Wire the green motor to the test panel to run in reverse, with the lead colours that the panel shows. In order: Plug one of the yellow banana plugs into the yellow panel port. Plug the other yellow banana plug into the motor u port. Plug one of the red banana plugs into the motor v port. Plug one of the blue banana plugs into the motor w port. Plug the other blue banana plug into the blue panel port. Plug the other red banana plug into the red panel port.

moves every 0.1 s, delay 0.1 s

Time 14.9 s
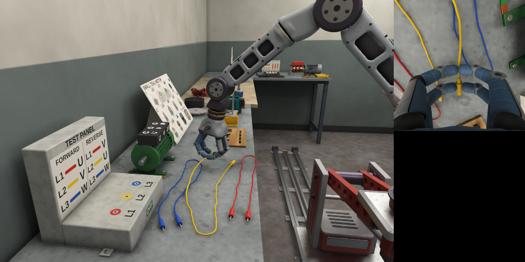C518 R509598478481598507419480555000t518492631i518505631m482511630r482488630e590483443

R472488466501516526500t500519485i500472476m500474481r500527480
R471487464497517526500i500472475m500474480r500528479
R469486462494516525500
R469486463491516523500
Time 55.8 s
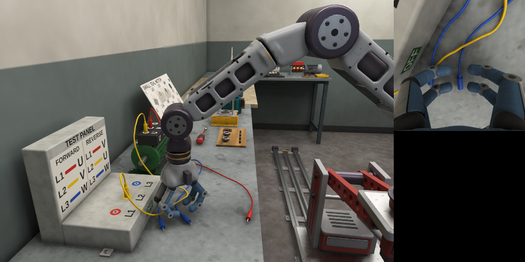C518 R489608412500600500586500550024t519481631i518521631m482521631r482480631e570497412

R501511500t500502500i500495500m500495500r500506499
R500507500i500495500m500495500r500506500
Rt500502500i500495500m500495500r500506500
R500502500t500503500i500495500m500495500r500505500
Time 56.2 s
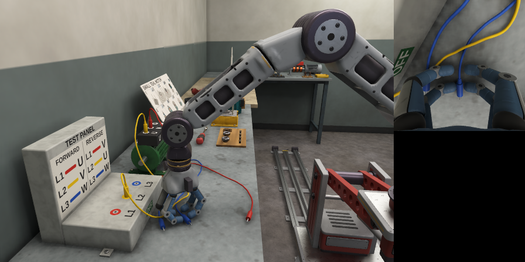C518 R489613412500600500585500552014t519484631i518515631m482515631r482487631e568499412

Rt500504500i500495500m500499500r500501500
Rt500504500i500495500
Rt500504500i500495500
Rt500504500i500495500
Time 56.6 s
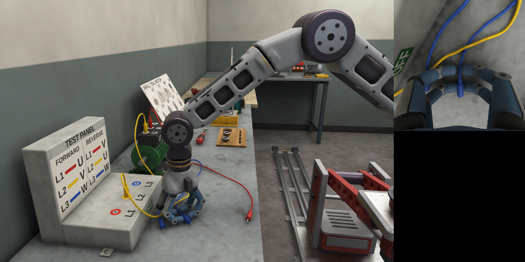C518 R489613412500600500585500552004t519489631i518509631m482514631r482488631e568499412

Rt500504500i500495500
Rt500504500i500495500
Rt500504500i500494500
R500500500t500505499i500499499
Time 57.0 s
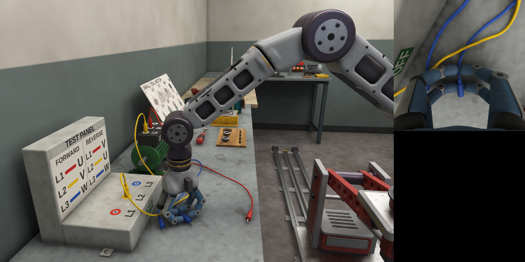C518 R489612412500600500585500552000t519492632i518507632m482514631r482488631e568499412

R500496500500500501500t500507495i500488493m500489494r500512494
R500488503500501502500t500514489i500478483m500478486r500522485
R501478508500501504500t500519484i500471475m500472479r500528478
R501468519502500509500
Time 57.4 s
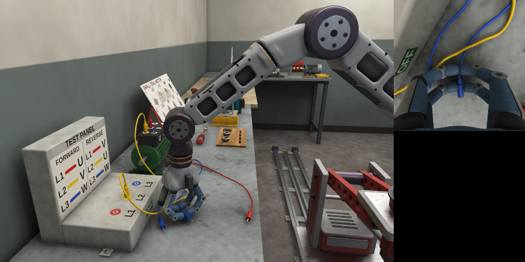C518 R489609413498600500586502551000t519493631i518506631m482512630r482489630e569497412

R501462530504498514500m500474481
R500463537506496519500
R499469540508493522500
R498473541510491523500
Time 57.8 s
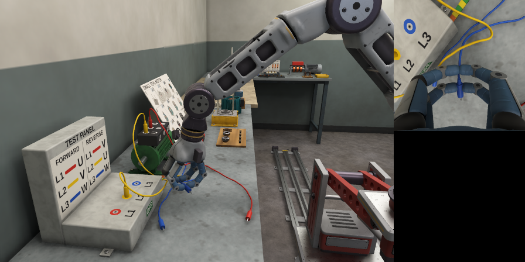C518 R489594426475597507581517556000t519494630i518506631m482511629r482489630e581485416

R496475542511489523500
R494474543512488522500
R492473545513488521500
R489474545513488518500
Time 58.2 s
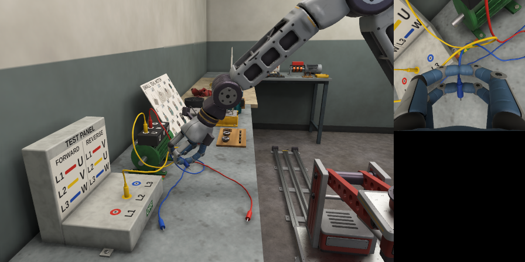C518 R486582445443581515562530572000t519494630i518506631m482511629r482489630e594475421

R488476544513489515500
R486475546514489514500
R483473549515488515500
R482473550514487517500
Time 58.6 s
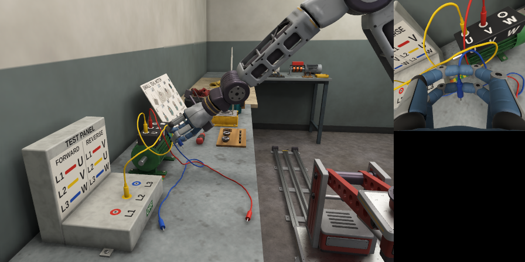C518 R480571464424562518542525587000t519494630i518506631m482511629r482489630e598474429

R481474548513486519500
R481478543512485521500
R482480540511484522500
R481482539510485523500
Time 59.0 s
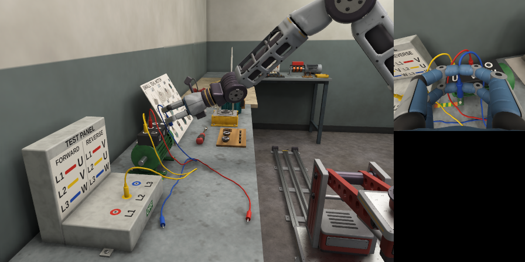C518 R472560484407536510516515597000t519494630i518506631m482511629r482489630e596478441

R479484539509485523500
R478490537508488521500
R477497534506492516500
R480504523504496510500
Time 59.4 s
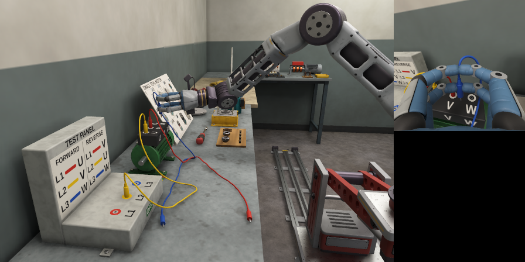C518 R463553500400506493494503600000t519494630i518506631m482511629r482489630e588492457

R486509512502498505500
R493507504
R497504501
hold
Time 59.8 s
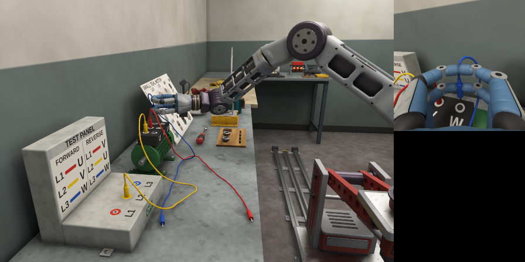C518 R458556504400500490490500600000t519494630i518506631m482511629r482489630e583502464

hold
hold
hold
R501504500499500501500
R501508500497500502500
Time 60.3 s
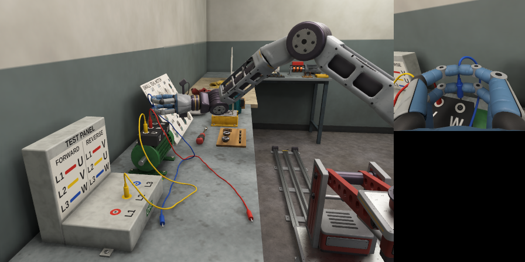C518 R458556504400500491491500600000t519494630i518506631m482511629r482489630e582502464

R501511500497500501500
R501510500498500501500
R500509500
R500508500
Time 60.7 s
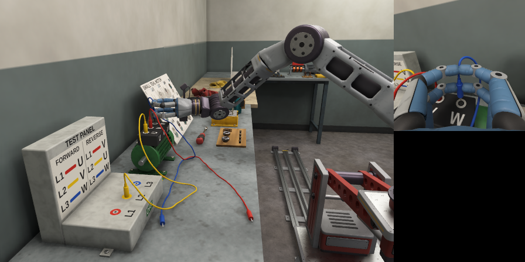C518 R459560504400498491491503599000t519494630i518506631m482511629r482489630e581505465

R500507500
R500508500
R500509500
R500509500
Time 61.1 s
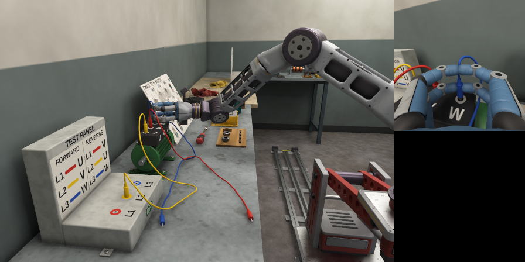C518 R459563504400497491491504599000t519494630i518506631m482511629r482489630e580507466

R500511500
R500513500
hold
hold
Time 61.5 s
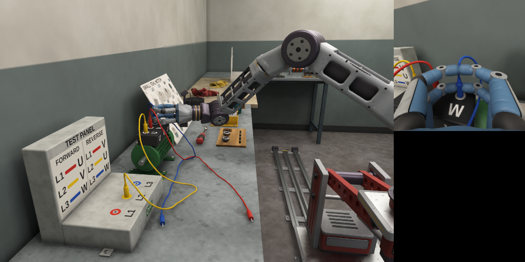C518 R459565504401497490490503599000t519494630i518506631m482511629r482489630e580508466

R500505500t500517486i500473477m500475482r500527480
R500501500t500511491i500481485m500481488r500520486
R500500500t500498497i500498495m500495497r500505496
Rt500489500i500511500m500506501r500494500
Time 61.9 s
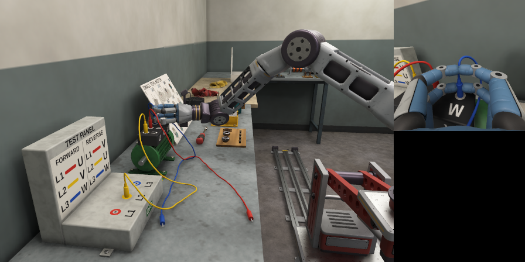C518 R459565504400498491490503599000t519494630i518506631m482511629r482489630e580508466

Rt500488500i500514500m500508501r500492500
Rt500489502i500515502m500508502r500492501
Rt500496501i500507501r500496501
Ri500501500m500501500r500499500
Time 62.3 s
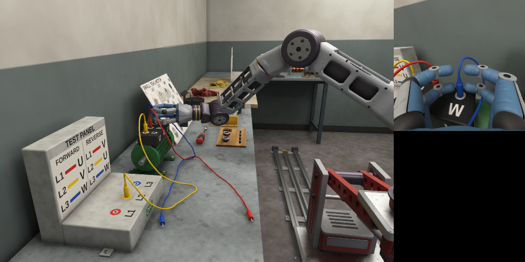C518 R459565504400498491490504599020t519482630i518517630m482517630r482482630e580508466

Rt500501500
Rt500500499i500499500m500501500
R504499500499500500500t500496500i500504500m500504500r500496500
R509498500499501499500
R521494495498502496500
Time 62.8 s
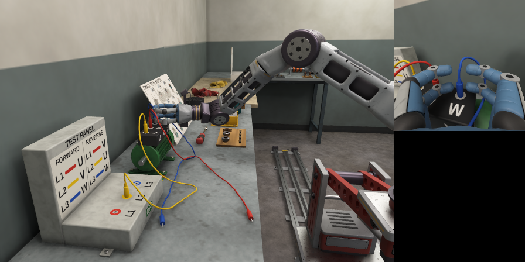C518 R460564504400498491491504599026t519479631i518521631m482521631r482479631e581506466

R530491487497502494500
R531488471497504490500
R525489454499505485500
R517491445501506481500
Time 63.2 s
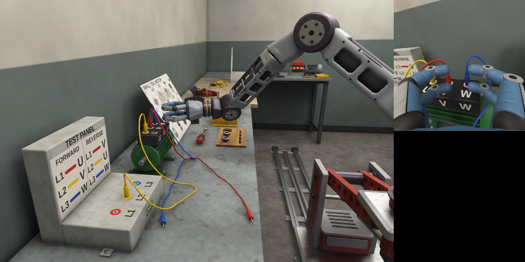C518 R471561495400509496497509600030t519477631i518523631m482523631r482477631e591488455

R510496446503508479500
R506499445504508479500
R505501444503506479500
R505505443502505480500
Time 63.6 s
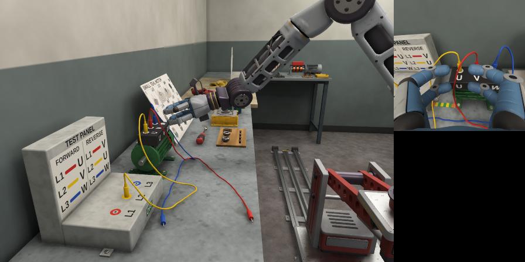C518 R475560475406534506508505600030t519477631i518523631m482523631r482477631e597477440

R505508441501504482500
R505512439499502484500
R505514439498500485500
R506516440498499485500
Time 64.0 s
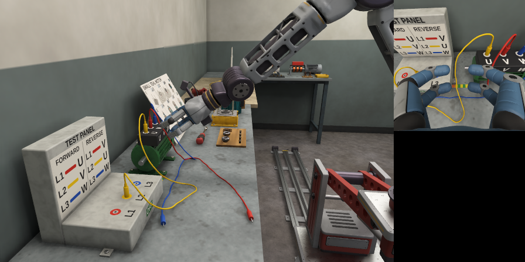C518 R477564450419557511515501599030t519477631i518523631m482523631r482477631e601471425

R506519440497499485500
R506523441497499483500
R505525442497499481500
R504526446497499479500
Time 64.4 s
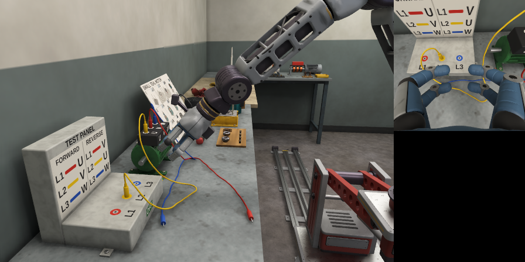C518 R480574422437577508514502599030t519477631i518523631m482523631r482477631e597473413

R504527450498499478500
R503527454498499477500
R502528457498499476500
R501533457498499477500
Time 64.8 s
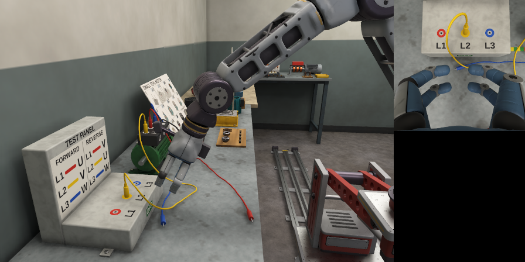C518 R482584403460592505514501599030t519477631i518523631m482523631r482477631e588479406

R499536458498498479500
R496536465498497485500
R492533475499497491500
R491524486
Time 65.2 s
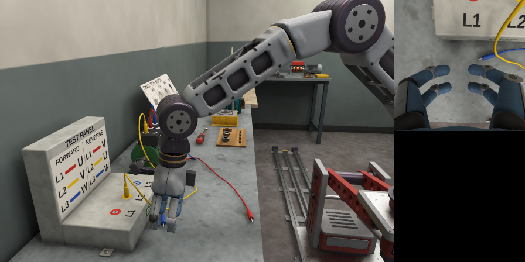C518 R482599385489599501511500599030t519477631i518523631m482523631r482477631e572496398

R492516494500500498500
R495506499
hold
hold
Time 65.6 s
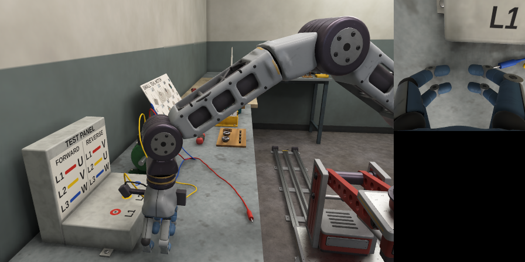C518 R479607381494600501510500599030t519477631i518523631m482523631r482477631e566504396

hold
hold
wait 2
R495501503500499500500
R490502508
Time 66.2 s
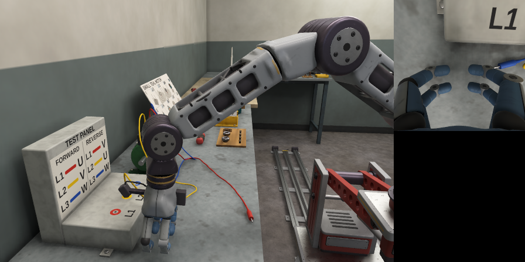C518 R478606381493600501510500599030t519477631i518523631m482523631r482477631e566504396

R490503514500499500500
R493502520
R496501526500499501500
R499502530
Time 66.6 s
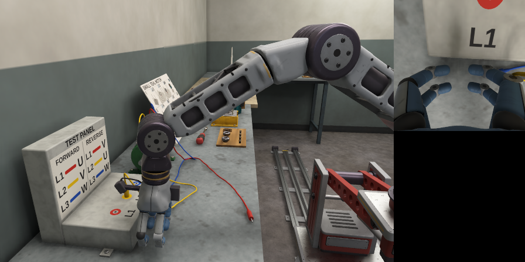C518 R475607389493600501509500600030t519477631i518523631m482523631r482477631e564506399

R503503528
R503504524
R503506517
R502508510
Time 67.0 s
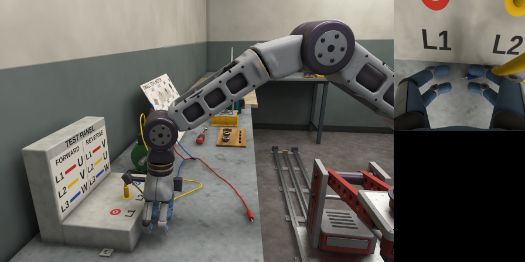C518 R476609400493600501508500600030t519477631i518523631m482523631r482477631e565505406

R501508504
R501506501
R504503501500499499500
R507501501500498500500
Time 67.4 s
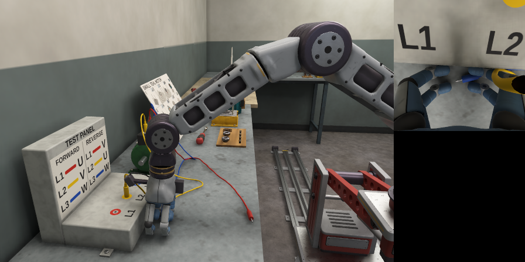C518 R476611401493600501508500600030t519477631i518523631m482523631r482477631e564505406

R512500502500497500500
R518500503500496500500
R522499505500495500500
R524499506500495500500
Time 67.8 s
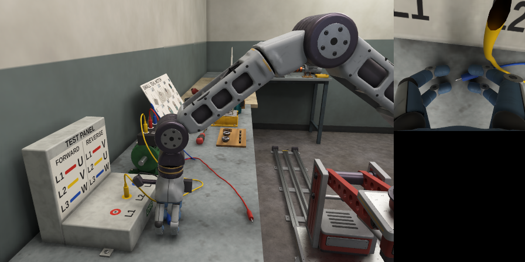C518 R483612402493600500503500600030t519477631i518523630m482523631r482477631e567501406

R525500507500495500500
R525500507500495500500
R522500507500495499500
R518500506500495499500
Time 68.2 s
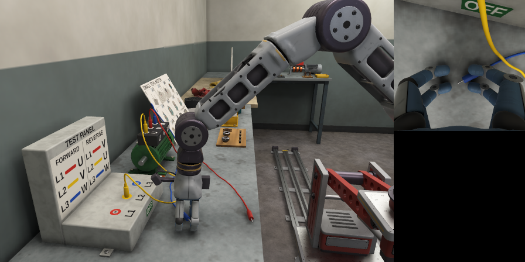C518 R493611405492600500495500600030t519477631i518523630m482523631r482477631e573494408

R513500505
R509499504500499500500
R504490502499501501500
R500480503499505502500
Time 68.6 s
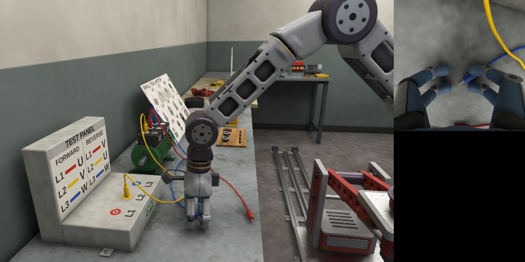C518 R498611407493600500492500600030t519477631i518523630m482523631r482477631e576490409

R496478507499520500500
R493482513498535497500
R490489518498542496500
R489494520498542497500
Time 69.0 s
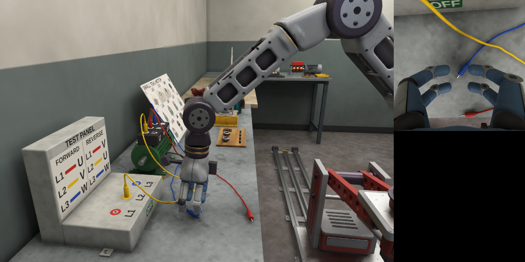C518 R496602411494600500527502596030t519477631i518523630m482523631r482477631e579487411

R490497518499537497500
R491499516499530497500
R494505510500519497500
R496508506500510497500
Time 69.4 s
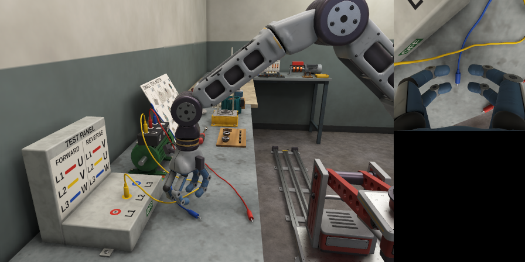C518 R492602419498600500572501570030t519477631i518523630m482523631r482477631e574492415

R499507502
hold
hold
hold
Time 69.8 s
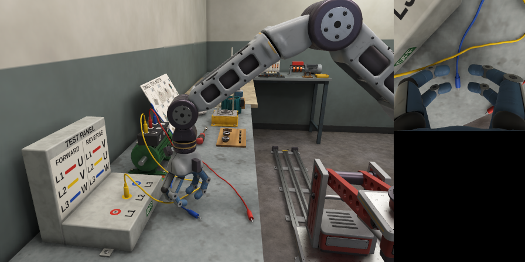C518 R492604420500600500574500567030t519477631i518523630m482523631r482477631e573493416

hold
R500505497
R501510495500499500500
R501513495
R501514496
R501514496500499500500
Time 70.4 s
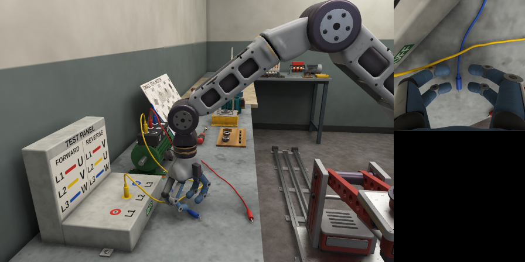C518 R492608418500600500573500568030t519477631i518523630m482523631r482477631e571495415

R501512498
R501507499
R500503500
R500501500
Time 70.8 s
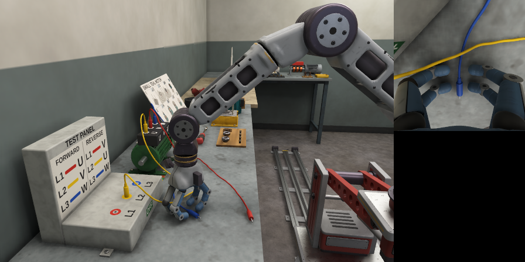C518 R493612417500600500573500569030t519477631i518523630m482523631r482477631e570496414

hold
hold
hold
R500501500t500506500i500497500m500497500r500504500
R500502500t500507500i500495500m500495500r500505500
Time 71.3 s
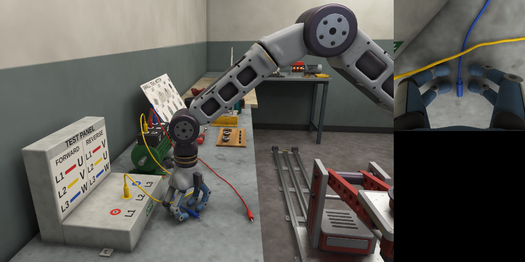C518 R493612417500600500573500569030t519477631i518523630m482523631r482477631e570496414

R500502500r500505500
Ri500495500m500495500r500505500
Rt500501500i500495500m500495500r500505500
Rt500502500i500495500m500495500r500505500
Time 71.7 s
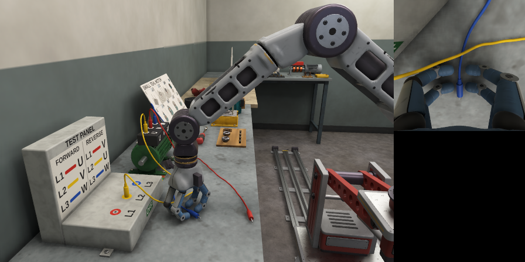C518 R493613417500600500573500569016t519484630i518517630m482516630r482484631e570497414

Rt500502500i500495500m500495500r500505500
Rt500503500i500495500m500495500r500505500
Rt500503500i500495500m500498500r500500501
Rt500504500i500495500m500501500r500499500
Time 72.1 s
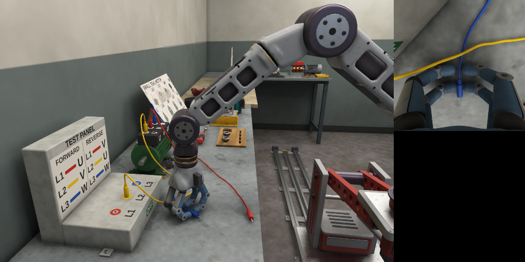C518 R493613417500600500573500569009t519486630i518511630m482513631r482487631e570497414

Rt500504500i500495500m500501500
Rt500504500i500495500
Rt500504500i500495500
Rt500504500i500495500
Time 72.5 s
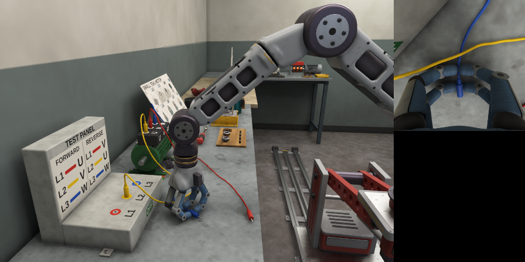C518 R493613417500600500573500569000t519490631i518507631m482514631r482486631e570497414

R500499500t500504500i500495500
R500496500500500501500t500503497i500494496m500494497r500506497
R499488500500500503500t500511491i500483487m500483490r500517490
R497478501500499506500t500518486i500474478m500474482r500525482
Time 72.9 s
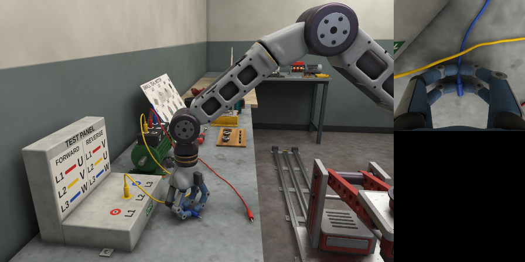C518 R493611417499600500573501569000t519491631i518506631m482512630r482488630e571496414

R493472503500497514500t500519486i500473477m500474481r500526481
R489471505501495522500
R486474505502493526500
R484479506504491527500
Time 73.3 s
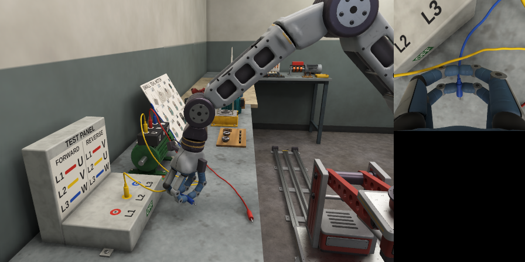C518 R487599419470595501565520574000t519493630i518505630m482510629r482488629e582484415

R482482507506490528500
R481482508507491527500
R483485507507493520500
R487489504506494513500
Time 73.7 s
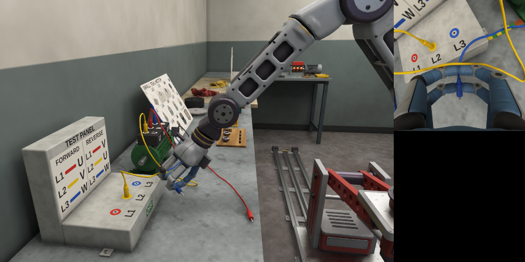C518 R480592422440580503547532583000t519493630i518505630m482510629r482488629e587479415

R489492503505496510500
R490492504505497509500r500526481
R490492505506497509500
R487490505508496511500
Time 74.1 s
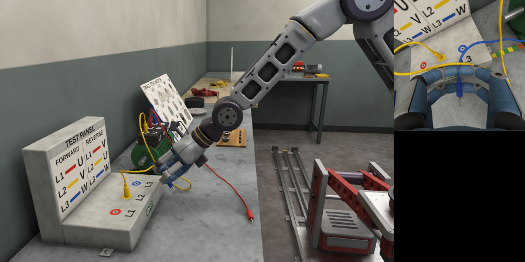C518 R475587423429570505536531588000t519493630i518505630m482510629r482488629e588479416

R480485507512494517500
R476481509516493523500
R478483508517495525500
R482486507516497525500
